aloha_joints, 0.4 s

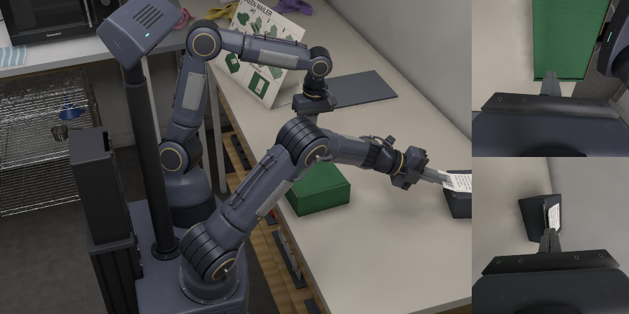R joints -24 50 -6 83 -109 43 26, 715 -109 95, 87 -27 -41, 39 -12 91, 0. L joints -33 23 -23 88 -9 80 -72, 444 161 136, -11 -1 -99, -99 -6 11, 0. Torso joints 454. Base. Camera -43 -1146 1109, 16 78 -60, 97 -25 -7
[-0.572, 0.407, -0.397, 1.535, -0.159, 1.401, -1.255, 0.00, -0.412, 0.869, -0.101, 1.451, -1.895, 0.747, 0.446, 0.00, 0.454, 0.000, 0.000, 0.000]

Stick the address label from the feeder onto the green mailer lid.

[-0.573, 0.406, -0.397, 1.536, -0.159, 1.401, -1.254, 0.00, -0.507, 0.723, -0.095, 1.588, -1.907, 0.833, 0.456, 0.00, 0.454, 0.000, 0.000, 0.000]
